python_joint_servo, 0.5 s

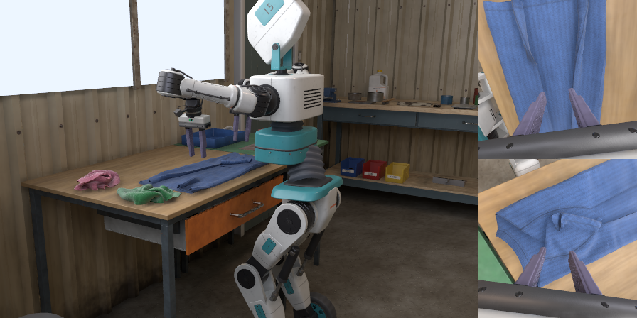R joints 117 58 -118 121 -72 70 -89, 380 -200 908, -2 20 -98, 57 81 15, 49. L joints 111 51 -111 125 -79 73 -20, 366 167 900, 0 -13 -99, 100 0 0, 49. Torso joints 315. Base. Camera -779 1701 1303, 51 -83 -22, -85 -52 0
right.servo_j([2.050, 1.007, -2.060, 2.106, -1.258, 1.221, -1.557])
right.gripper.move(0.049)
left.servo_j([1.945, 0.892, -1.934, 2.175, -1.374, 1.266, -0.350])
left.gripper.move(0.049)
torso.move(0.315)
base.move(0.000, 0.000, 0.000)

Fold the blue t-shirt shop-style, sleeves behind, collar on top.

right.servo_j([1.992, 1.093, -2.058, 1.956, -1.166, 1.188, -1.495])
left.servo_j([1.888, 0.673, -1.858, 2.222, -1.401, 1.124, -0.076])
